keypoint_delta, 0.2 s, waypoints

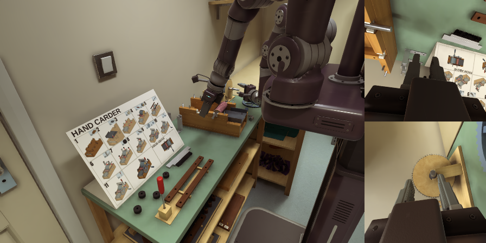R 338 483 1261, -36 2 93, -4 100 -3, 46. L 68 411 813, -34 92 18, -47 0 -88, 22. Base. Camera 581, -3 48 87, 100 7 0

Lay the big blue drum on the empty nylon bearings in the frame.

R500518499498502500500502500 L500500500 B500500500
